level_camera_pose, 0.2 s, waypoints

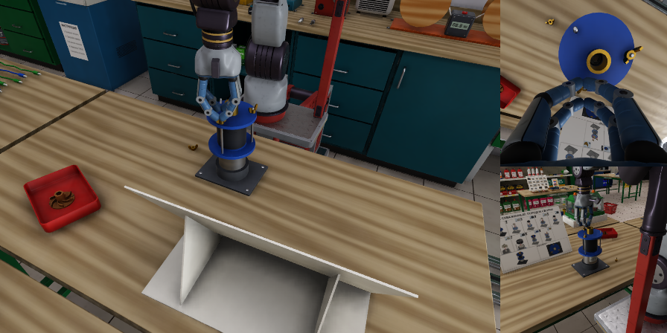R -56 378 617, 0 100 -1, 100 0 -4, 0, tips 19 -7 147, 18 6 145, -18 6 146, -18 -7 146. Base. Camera 611, 2 66 75, 100 -3 0
R486594404500600499600500496000t500500500i500500500m500500500r500500500 B500500500

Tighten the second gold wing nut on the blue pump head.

R486596404500600499600500506000t500502499i500499500m500497498r500505498
